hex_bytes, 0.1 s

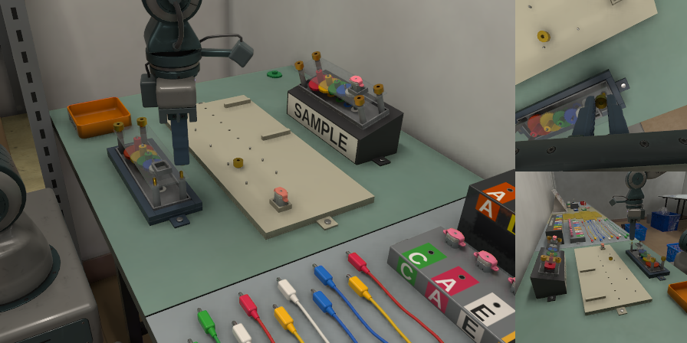R -103 363 632, 0 100 0, 15 0 -99, 15. Camera 1275, 1 53 85, 100 -1 0

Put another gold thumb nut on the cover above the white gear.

800800800800800800EB4
